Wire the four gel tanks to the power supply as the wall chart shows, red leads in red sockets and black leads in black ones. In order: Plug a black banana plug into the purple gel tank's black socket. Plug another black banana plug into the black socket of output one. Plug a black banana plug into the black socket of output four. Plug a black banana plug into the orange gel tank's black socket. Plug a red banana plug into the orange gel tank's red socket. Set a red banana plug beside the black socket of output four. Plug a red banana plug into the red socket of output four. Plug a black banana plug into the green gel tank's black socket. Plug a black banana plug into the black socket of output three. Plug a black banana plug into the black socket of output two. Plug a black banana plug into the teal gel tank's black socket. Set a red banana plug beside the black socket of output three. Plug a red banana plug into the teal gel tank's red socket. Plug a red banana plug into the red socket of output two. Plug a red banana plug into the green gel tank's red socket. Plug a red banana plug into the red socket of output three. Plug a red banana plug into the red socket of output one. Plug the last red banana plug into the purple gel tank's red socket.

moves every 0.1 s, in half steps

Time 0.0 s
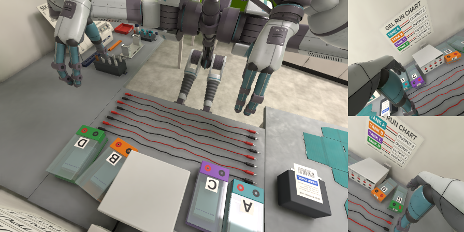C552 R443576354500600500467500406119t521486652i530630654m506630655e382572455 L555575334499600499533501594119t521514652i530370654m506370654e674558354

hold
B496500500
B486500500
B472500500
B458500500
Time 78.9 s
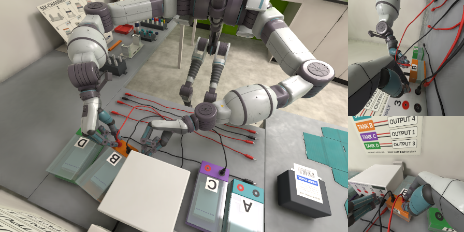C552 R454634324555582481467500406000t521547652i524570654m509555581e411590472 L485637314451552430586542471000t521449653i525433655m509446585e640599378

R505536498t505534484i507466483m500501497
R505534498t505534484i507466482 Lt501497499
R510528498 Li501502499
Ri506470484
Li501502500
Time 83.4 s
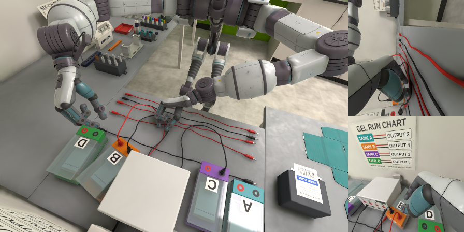C552 R447605326555582481467501406005t521540653i524576655m509554592e410578474 L496653354463557427591507459005t521460653i524424655m509446592e642571378

L483500475
L483500470
L482500467
L483500466
L485500471e479498497
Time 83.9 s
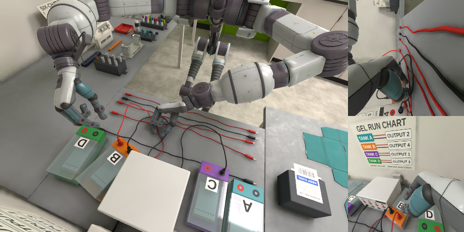C552 R447605326555582481467501406005t521540653i524576655m509554592e410578474 L492653345463557427591507459004t521460653i524424655m509446592e637571377

L491500485e487498499
L498500495e500498500
hold
hold
hold
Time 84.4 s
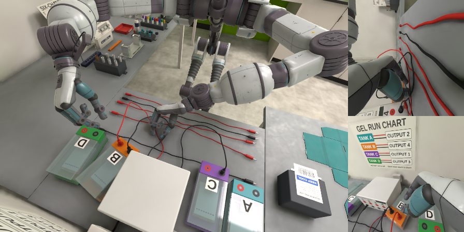C552 R447605326555582481467501406005t521540653i524576655m509554592e410578474 L491653344463557427591507459004t521460653i524424655m509446592e636571377

hold
hold
L497500501500484500500t500499500i500502500
L496502505500470500500t500496500i500505500
L495502506500470500500t500495500i500506500
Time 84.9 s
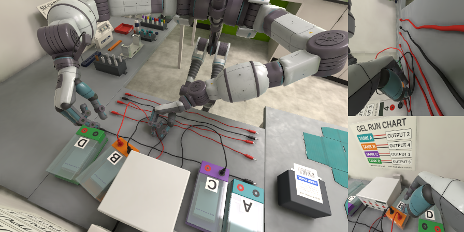C552 R447605326555582482467501406005t521540653i524576655m509554592e410578474 L491653344473557423596507472001t520458653i524427655m509446592e633571376

L497502503500476500500t501495500i501506500
L497500501498486499500t501495500i501507500e477496498
Lt500496500i501507499
L500502500t500496500i501508498
Lt500495500
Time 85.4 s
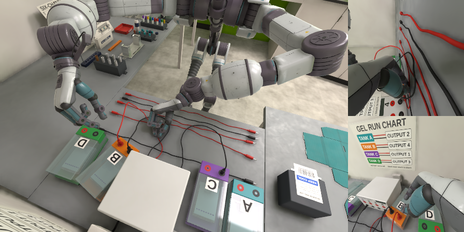C552 R447605326555582481467501406005t521540653i524576655m509554592e410578474 L491653344480557420598507480000t521452654i525434655m509446592e629570376

Lt500495500
Lt500494500
Lt500496499i500502500
Lt501493497i501506498m500500499
Lt502489496i502510497m500501496
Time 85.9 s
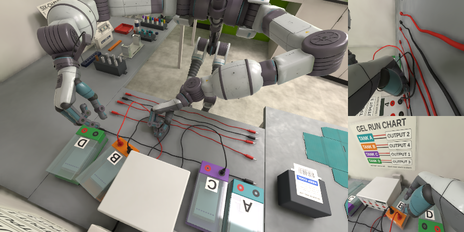C552 R447605326555582481467501406005t521540653i524576655m509554592e410578474 L491653344480557420598507480000t520450654i525435655m509446592e629570376

L498502504t502487496i502511496
L498502510t502486496i502511496m500500496
L495502520m500500496
L493502530m500500496
L491502538m500500496e485496500
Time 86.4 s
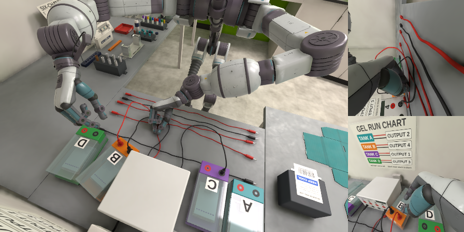C552 R447605326555582482467501406005t521540653i524576655m509554592e410578474 L490653349480557420598507480000t520449654i525435655m509446585e628571376

L491502542m500500496
L490502546m500500496
L491502549t502489497i501511497
L492502545t502488496m500499498
R500500500 L493500539t503487496i502512496e487498499
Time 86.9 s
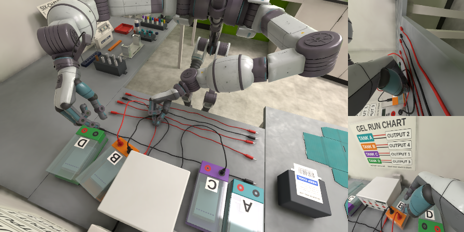C552 R447605326555582482467501406005t521540653i524576655m509554592e410578474 L488653361480557420598507480000t519450654i525436655m509446580e624571375

L496500527t503487496m500498498e489494499
hold
L499500502
Lt503488497i502509497
Lt502492498i501506498m500500501
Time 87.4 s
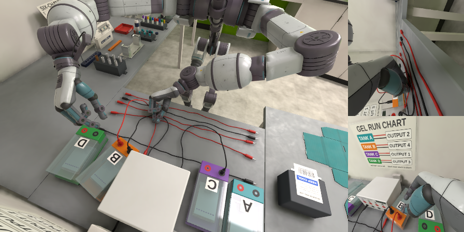C552 R447605326555582481467501406005t521540653i524576655m509554592e410578474 L487653363480557420598507480000t520450654i526436655m509444578e623571375

Lt502491498m500501503
hold
Lm500501503
L499502502
L499502511m500500502
L498502519
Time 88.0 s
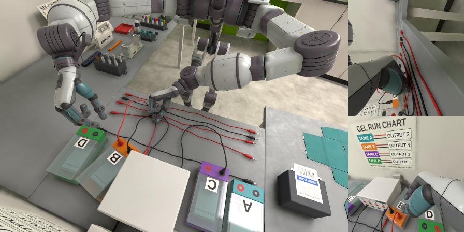C552 R447605326555582481467501406005t521540653i524576655m509554592e410578474 L487653364480557420598507480000t519450655i525436655m509445583e622571375

L497500525t503489497i501507498
L498500523t503488496i501508497m500500499
L500502513t503487496i501509497m500500497
L500502504t502491498i501507498m500500498
Lm501500500
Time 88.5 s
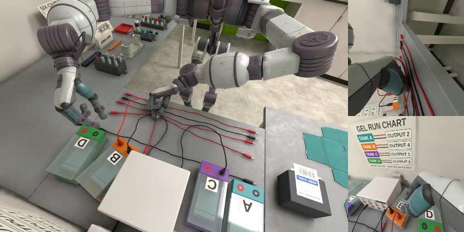C552 R447605326555582481467501406005t521540653i524576655m509554592e410578474 L487653369480557420598507480000t519449654i525435655m509445581e621572375

Lt503490497i502509497m500500501
Lt503489497i502510497
Lt503488496i501511496m500499499
Li501511496m500499498
Lt503487496i502512496m500499497
